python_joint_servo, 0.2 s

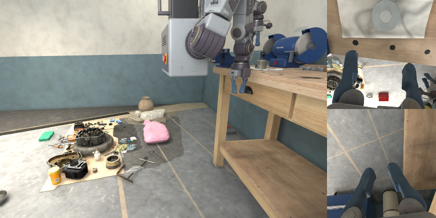R joints 157 -5 35 140 10 -19 -66, 239 -97 815, 0 0 -100, 99 12 0, 20. L joints 152 -3 13 75 19 -77 -14, 454 169 1021, 1 1 -100, -15 -99 -1, 72. Torso joints 339. Base. Camera -169 -808 969, 9 95 -30, 99 -10 -2
right.servo_j([2.743, -0.083, 0.618, 2.437, 0.175, -0.331, -1.145])
right.gripper.move(0.020)
left.servo_j([2.661, -0.044, 0.222, 1.300, 0.332, -1.342, -0.253])
left.gripper.move(0.072)
torso.move(0.339)
base.move(0.000, 0.000, 0.000)

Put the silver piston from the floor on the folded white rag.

right.servo_j([2.744, -0.083, 0.619, 2.437, 0.176, -0.331, -1.144])
left.servo_j([2.728, -0.034, 0.237, 1.367, 0.341, -1.352, -0.249])
